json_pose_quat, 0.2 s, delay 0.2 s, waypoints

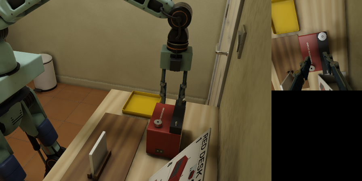R 669 81 201, 0 0 -100, 99 11 0, 42. Base. Camera 745 -616 660, -24 81 -53, 96 29 0
{"arm": {"position": [0.669, 0.081, 0.201], "rotation": [0.001, 0.668, 0.744, -0.001], "gripper": 0.042}, "base": [0.000, 0.000, 0.000]}

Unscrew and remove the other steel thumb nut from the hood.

{"arm": {"position": [0.681, 0.103, 0.200], "rotation": [0.001, 0.808, 0.589, -0.001]}}
